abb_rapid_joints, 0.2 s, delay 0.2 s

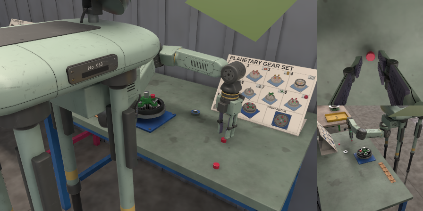R joints -25 107 83 119 72 88 -79, 559 -246 48, 0 0 -100, -26 -97 0, 33. Torso joints 621. Base. Camera -328 -575 600, 72 54 -44, 60 -80 1
MoveAbsJ [-25.2,107.0,83.4,118.7,72.0,87.7,-79.1], vmax, fine, tool0;
g_MoveTo 33.3;
Set_torso [620.7];
Set_base [0.0,0.0,0.0];

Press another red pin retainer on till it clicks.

MoveAbsJ [-24.9,105.3,86.5,120.0,75.0,85.6,-79.4], vmax, fine, tool0;
Set_base [-0.1,0.1,0.0];
